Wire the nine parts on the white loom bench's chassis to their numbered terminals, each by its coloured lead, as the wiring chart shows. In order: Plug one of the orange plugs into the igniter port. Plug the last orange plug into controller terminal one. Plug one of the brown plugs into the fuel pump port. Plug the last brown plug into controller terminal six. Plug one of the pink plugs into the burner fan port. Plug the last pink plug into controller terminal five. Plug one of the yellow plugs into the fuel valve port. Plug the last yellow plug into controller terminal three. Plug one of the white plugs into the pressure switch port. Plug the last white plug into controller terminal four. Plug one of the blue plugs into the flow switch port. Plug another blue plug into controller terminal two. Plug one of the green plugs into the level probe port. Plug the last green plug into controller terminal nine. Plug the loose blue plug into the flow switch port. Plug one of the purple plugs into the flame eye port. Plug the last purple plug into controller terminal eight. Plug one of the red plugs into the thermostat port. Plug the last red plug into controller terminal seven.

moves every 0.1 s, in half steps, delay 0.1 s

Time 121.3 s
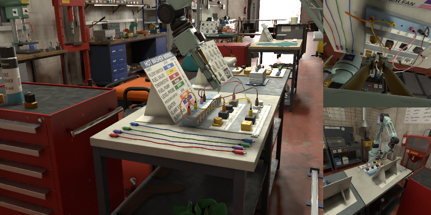C516 R553567578552584485530499595014e579424526

R493554480495496490500
R495552485495496493500
R494550486496498496500
R495544487
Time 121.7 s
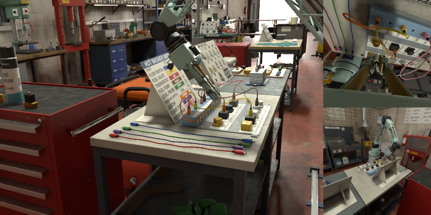C516 R552579574559579483527500596014e569433529

R495536490
R495522493
R497512497
hold
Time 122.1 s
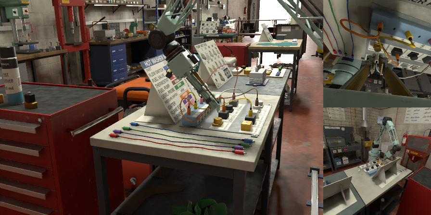C516 R551585572560578483527500596014e564437531

hold
hold
hold
hold
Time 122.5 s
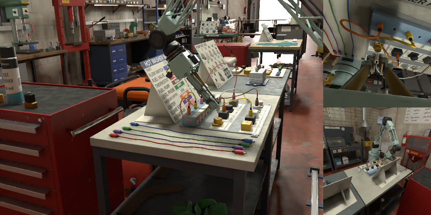C516 R551585572559579483527500596014e565436531

hold
R501512499500500497500
R500522497500500494500
R499526499
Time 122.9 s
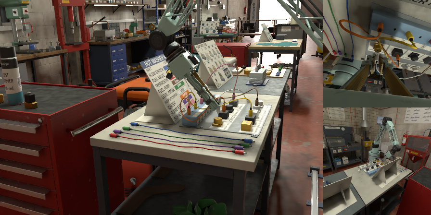C516 R551588572561578483528500596014e563438532

R499520501500500497500
R500516500
R500514500
R500512500
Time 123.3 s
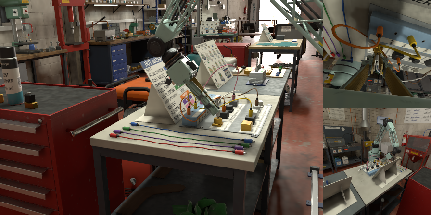C516 R551591572562577482528500596014e561441534

R500516500
R500518500
R500520500
R501518499
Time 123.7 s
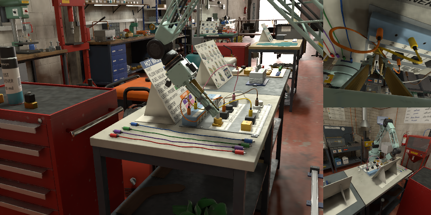C516 R551593572562576482528500596014e559442535

hold
hold
hold
R500504500
R500500500
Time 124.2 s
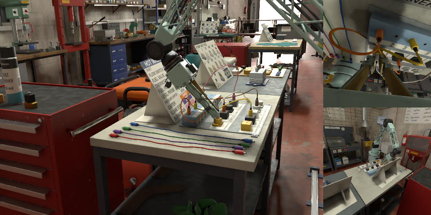C516 R550594572562576482527500596014e559443535

hold
hold
R500500500500500500512
hold
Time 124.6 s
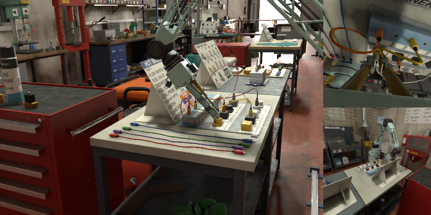C516 R551594572562577483528500596014e560442535

hold
R500496500
R492476503
R482452505
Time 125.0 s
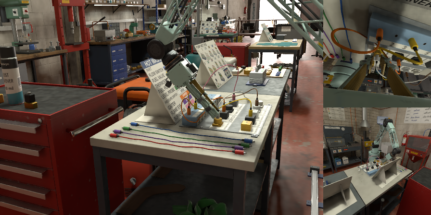C516 R550592572562577483528500596026e560441534

R472430507
R468420508
R468416511499496499500
R468412514499492499500
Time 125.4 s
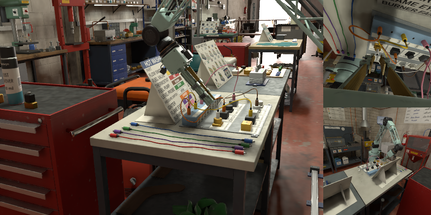C516 R544575574561578483527500596026e563436529

R471412517500488497500
R475412521501484496500
R483412528500478494500
R489412533500474494500
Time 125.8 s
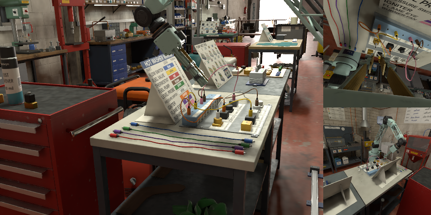C516 R539559578562577489518499598026e565432525

R499414540501472493500
R509418549503472494500
R525428561503470494500
R543440569503470494500
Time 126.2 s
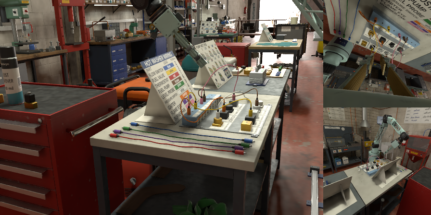C516 R539541587565576502498499600026e568428520

R556458573503470494500
R563474574503470494500
R565488565504470496500
R559498557504474496500
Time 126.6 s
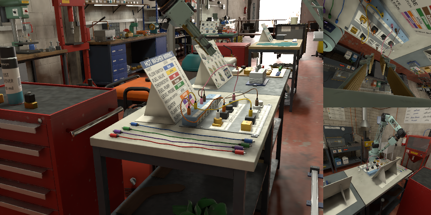C516 R551533602565575515478499598026e577422519

R546500542504480496500
R531504531503484497500
R518502516504490498500
hold
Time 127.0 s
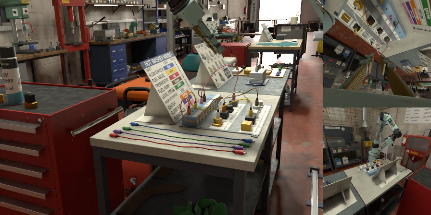C516 R560533610563573525465499594026e584418518

R501500501
hold
hold
hold
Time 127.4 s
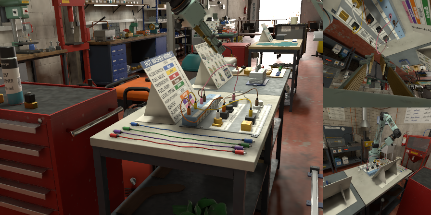C516 R560533610563573526465498594026e584418517

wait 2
R516508515
R535518530500498500500
R553526546497492503500
R560528550496486504500
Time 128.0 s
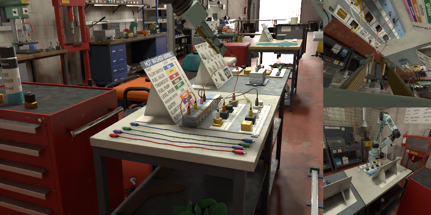C516 R564535613563573526464498593026e585418519

R566530552495476506500
R562534554493468507500
R562536551493466510500
R560538553493466510500
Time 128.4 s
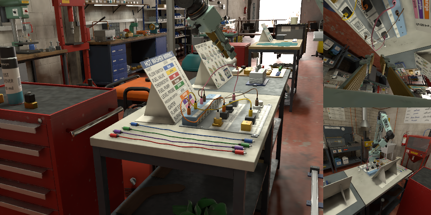C516 R578543626556577532448502586026e597415522

R557540550493466510500
R553542549493466510500
R552546544493466510500
R549550545493468510500
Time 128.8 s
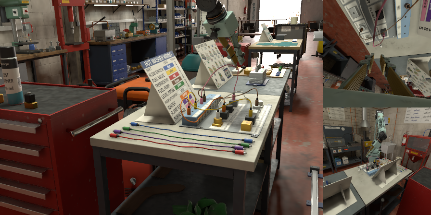C516 R589551635544581538432503573026e604413524

R544552541495468509500
R538556538495470509500
R533558533495472509500
R528558531495474509500
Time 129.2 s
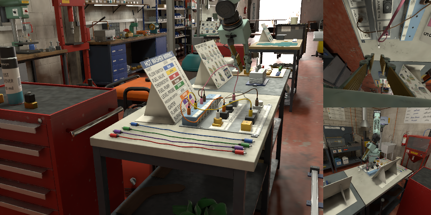C516 R599564645530586541416503555026e614414531

R522558526496478507500
R516558521499486507500
R509560517500492503500
R509556514501496501500
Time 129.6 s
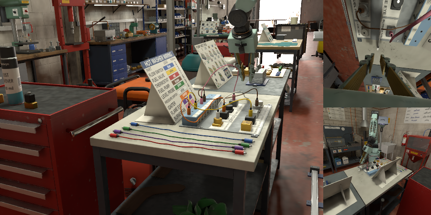C516 R603576650521588542410501543026e616418539

R505552513
R505544510
R502534507
R503524506
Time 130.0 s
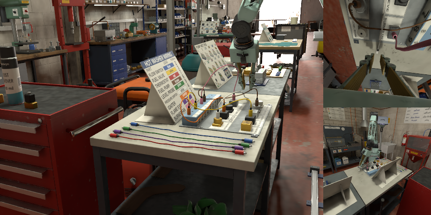C516 R605586652520588542409500542026e615422545

R502512504
R501506501
R500502500
hold
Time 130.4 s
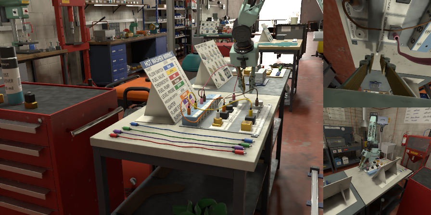C516 R605589653520588543409500542026e614423547

hold
hold
R502512504
R503524508
R506536514503498500500
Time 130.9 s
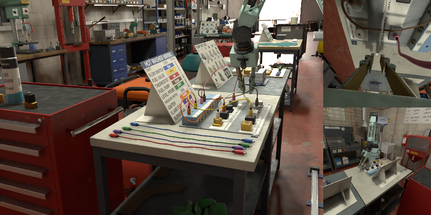C516 R605592654520588542409500542026e614425549

R506538514504496498500
R505536513
R503530511
R505516507
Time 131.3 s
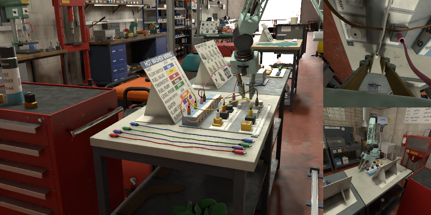C516 R606599657520587544409500541026e613429555

R503508503
hold
hold
hold
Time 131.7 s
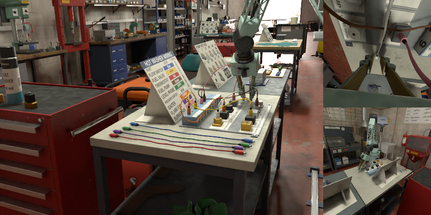C516 R607601657520587544409500541026e613430556

R500500500500500500474
hold
hold
hold
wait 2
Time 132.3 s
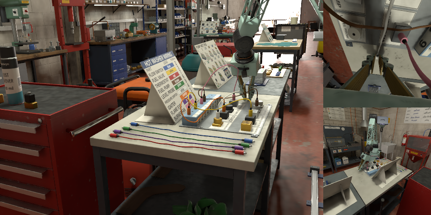C516 R607601657520587544409500541014e613430556

hold
hold
R495478493
R492454488
R489428479500502500500
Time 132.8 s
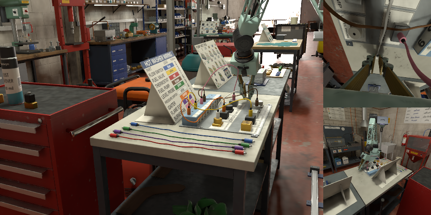C516 R606598656520587545409500541014e613429555

R488420478497506503500
R483416474495512509500
R483416474492516515500
R480420474491522519500
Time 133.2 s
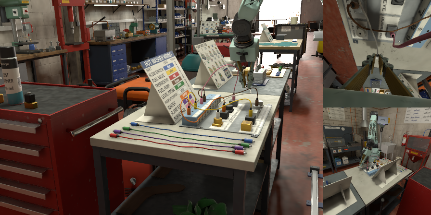C516 R603581651519588543411497546014e616420542

R479422475490526523500
R475428474490528526500
R473430473488528527500
R470432470488526527500
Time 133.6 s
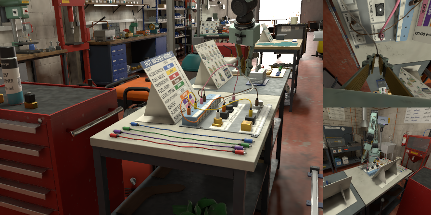C516 R599565646511593535423486562014e621413531

R469434469487526526500
R465436468487528526500
R460440466488528527500
R456446462488528527500
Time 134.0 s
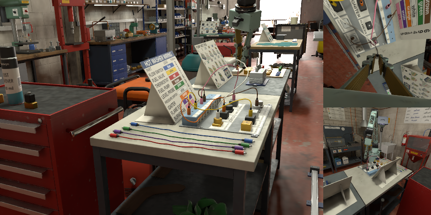C516 R592551639501596527440479577014e625408522

R450452460488526527500
R444462457487526529500
R440472456487526529500
R437480456488528527500
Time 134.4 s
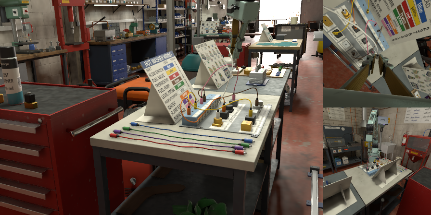C516 R581542630488597522461475589014e628404515

R434490456488528527500
R432502456488526527500
R432510456490526529500
R433518458490526529500
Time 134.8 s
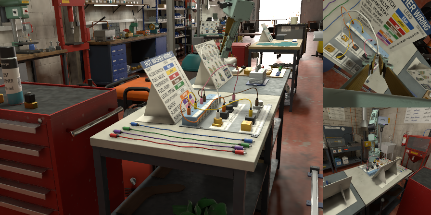C516 R568540621475595519484477596014e628403509

R437522459490526529500
R437532462489526530500
R440540462489528530500
R449548467490528529500
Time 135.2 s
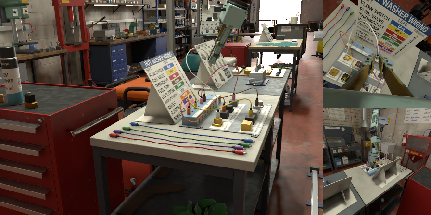C516 R554546612461590519508482598014e627402507

R458554472490526526500
R469558480491522524500
R477556487492520520500
R484556491494518519500
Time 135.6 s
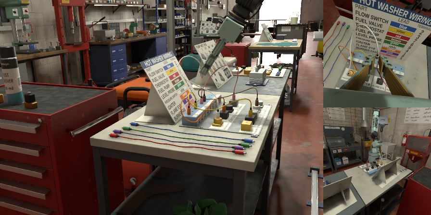C516 R546557607450584522528492596014e624404511

R487562491494516516500
R493564496495512512500
R497560497498508509500
R500558500499506504500
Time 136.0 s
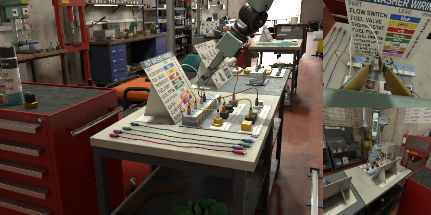C516 R543570606444579524538499592014e620407519

R501556499
R501550499
R501544499
R500532500
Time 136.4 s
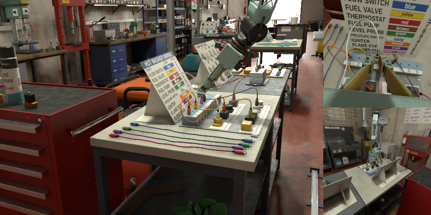C516 R544582605443579525540500592014e616413530

R500518500
R500506500
hold
hold
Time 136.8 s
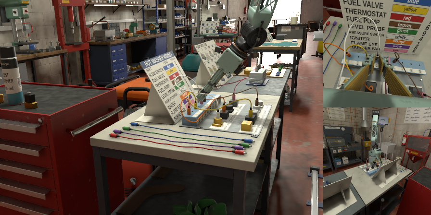C516 R544584605444579525540500592014e615414532

R500500500
hold
hold
hold
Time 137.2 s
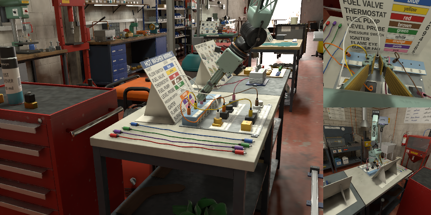C516 R544584605444579525540500592014e615414532

R500506500497500500500
R500514500494500497500
R500516500
R499514499
R500512500
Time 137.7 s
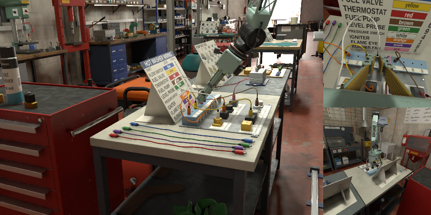C516 R544587605445580523540502592014e614415534

R500514500
R500512500
R500516500
R500518500
